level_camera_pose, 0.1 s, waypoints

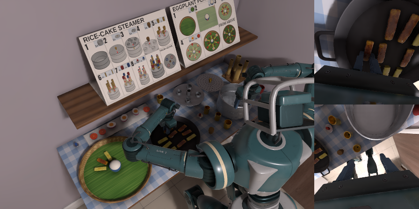R 454 903 829, 0 100 0, 95 0 32, 76. L 57 1070 782, 0 100 0, 57 0 -82, 19. Base. Camera 1090, 0 74 67, 100 0 0
R613726457500600500595500532076 L514767445500600500557500418019 B500500500

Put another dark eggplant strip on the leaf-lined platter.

R613725457500600500595500533076 L514760445500600500557500418016
